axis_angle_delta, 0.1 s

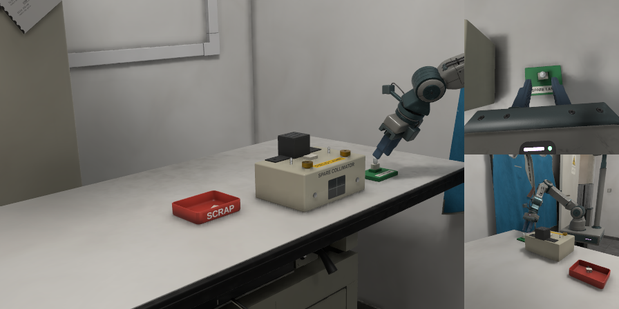R 550 -214 71, 54 -7 -84, -13 -99 0, 36. Camera -75 1117 431, 64 -73 -24, -76 -65 -4

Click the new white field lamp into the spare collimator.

position: 1.1 -0.4 -1.5
